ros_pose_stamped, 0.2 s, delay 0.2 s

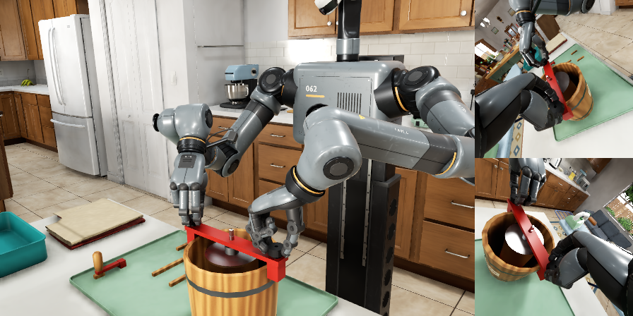R 598 -74 235, 0 2 -100, 85 52 1, 20, tips 19 29 123, 25 64 124, 6 68 124, -14 43 56. L 607 144 236, 0 -2 -100, -6 100 -2, 22, tips 16 -28 123, 25 -68 124, 6 -66 124, -14 -43 56. Camera 1134 516 576, -73 -63 -26, -65 76 -3
right_pose: {position: {x: 0.5977, y: -0.0738, z: 0.2348}, orientation: {x: -0.489, y: -0.872, z: -0.008, w: 0.004}}
right_gripper: {position: 0.0205}
right_thumb: {thumb_x: 0.0188, thumb_y: 0.0288, thumb_z: 0.1230}
right_index: {index_x: 0.0251, index_y: 0.0638, index_z: 0.1236}
right_middle: {middle_x: 0.0056, middle_y: 0.0678, middle_z: 0.1242}
right_ring: {ring_x: -0.0136, ring_y: 0.0432, ring_z: 0.0558}
left_pose: {position: {x: 0.6067, y: 0.1445, z: 0.2362}, orientation: {x: 0.032, y: -0.999, z: 0.008, w: 0.002}}
left_gripper: {position: 0.0221}
left_thumb: {thumb_x: 0.0163, thumb_y: -0.0285, thumb_z: 0.1229}
left_index: {index_x: 0.0255, index_y: -0.0685, index_z: 0.1245}
left_middle: {middle_x: 0.0056, middle_y: -0.0657, middle_z: 0.1235}
left_ring: {ring_x: -0.0136, ring_y: -0.0428, ring_z: 0.0560}

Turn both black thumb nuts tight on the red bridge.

right_pose: {position: {x: 0.5962, y: -0.0770, z: 0.2346}, orientation: {x: -0.489, y: -0.872, z: -0.001, w: 0.005}}
right_gripper: {position: 0.0227}
right_thumb: {thumb_x: 0.0188, thumb_y: 0.0277, thumb_z: 0.1230}
right_index: {index_x: 0.0251, index_y: 0.0649, index_z: 0.1236}
right_middle: {middle_x: 0.0056, middle_y: 0.0688, middle_z: 0.1243}
right_ring: {ring_x: -0.0135, ring_y: 0.0428, ring_z: 0.0562}
left_pose: {position: {x: 0.6058, y: 0.1443, z: 0.2369}, orientation: {x: 0.032, y: -0.999, z: 0.008, w: 0.002}}
left_gripper: {position: 0.0072}
left_thumb: {thumb_x: 0.0179, thumb_y: -0.0523, thumb_z: 0.1144}
left_index: {index_x: 0.0245, index_y: -0.0533, index_z: 0.1201}
left_middle: {middle_x: 0.0056, middle_y: -0.0555, middle_z: 0.1194}
left_ring: {ring_x: -0.0134, ring_y: -0.0426, ring_z: 0.0561}
